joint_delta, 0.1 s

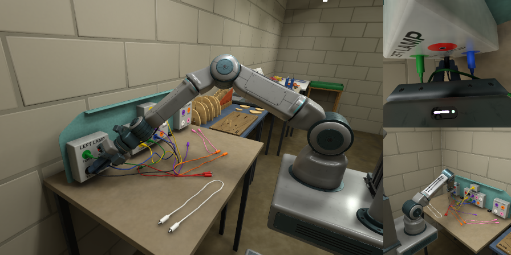R joints 1 62 34 80 49 1 -28, 753 325 67, 54 56 -64, -5 -73 -68, 12. Torso joints 556. Base. Camera 172 723 492, 42 -83 -37, -88 -47 4

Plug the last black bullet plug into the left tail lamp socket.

R503501504502499496499489 B500500500
